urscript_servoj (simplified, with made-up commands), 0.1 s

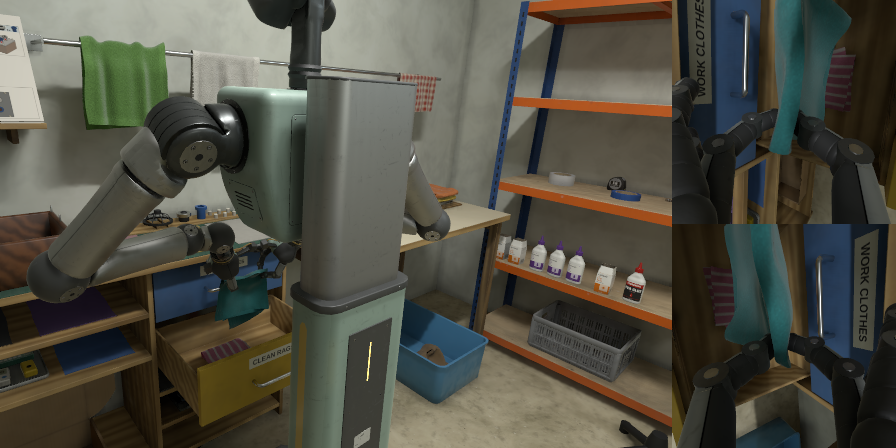R joints -13 45 -25 133 -34 -53 81, 400 -137 740, 53 32 -79, 83 -1 55, 0, tips 0 -11 144, 23 88 140, 0 7 145, -23 88 141. L joints 28 37 -76 125 -18 -65 97, 397 -19 739, 50 -38 -78, -84 1 -54, 1, tips 0 10 144, 23 -77 145, 0 -9 146, -23 -87 141. Torso joints 675. Base. Camera -668 562 1286, 70 -65 -29, -67 -74 6
right: servoj([-0.2252, 0.7769, -0.4296, 2.3192, -0.5850, -0.9186, 1.4156])
right: rq_move(255)
right: set_thumb([0.000, -0.011, 0.144])
right: set_index([0.023, 0.088, 0.140])
right: set_middle([0.000, 0.007, 0.145])
right: set_ring([-0.023, 0.088, 0.141])
left: servoj([0.4818, 0.6456, -1.3222, 2.1880, -0.3136, -1.1391, 1.6865])
left: rq_move(253)
left: set_thumb([0.000, 0.010, 0.144])
left: set_index([0.023, -0.077, 0.145])
left: set_middle([0.000, -0.009, 0.146])
left: set_ring([-0.023, -0.087, 0.141])
set_torso([0.675])
set_base([0.000, 0.000, 0.0000])

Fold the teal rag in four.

right: servoj([-0.2297, 0.7923, -0.4138, 2.3575, -0.5833, -0.9262, 1.4201])
right: set_thumb([0.000, -0.005, 0.141])
right: set_index([0.023, 0.088, 0.141])
right: set_middle([0.000, -0.004, 0.140])
right: set_ring([-0.023, 0.089, 0.140])
left: servoj([0.4868, 0.6435, -1.3136, 2.2242, -0.3140, -1.1823, 1.6749])
left: rq_move(255)
left: set_thumb([0.000, 0.004, 0.141])
left: set_middle([0.000, 0.005, 0.140])
left: set_ring([-0.023, -0.088, 0.140])
